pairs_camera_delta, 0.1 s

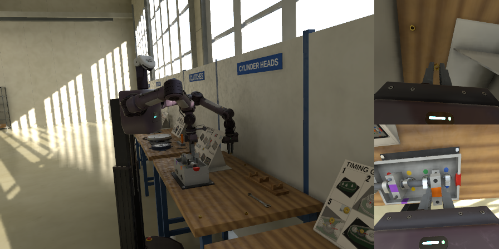R 31 174 1641, 7 99 14, 27 11 -96, 21. L 319 203 1978, 6 99 14, -95 10 -29, 12. Base. Camera 579, -6 -99 -13

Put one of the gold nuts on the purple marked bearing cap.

R: position x=+1 y=+4 z=+1 rotation rx=+0.0 ry=+0.0 rz=-0.1 grip=-12 | L: position x=+0 y=+0 z=+0 grip=-12 | base forward=+0 left=+0 turn_left=+0.0
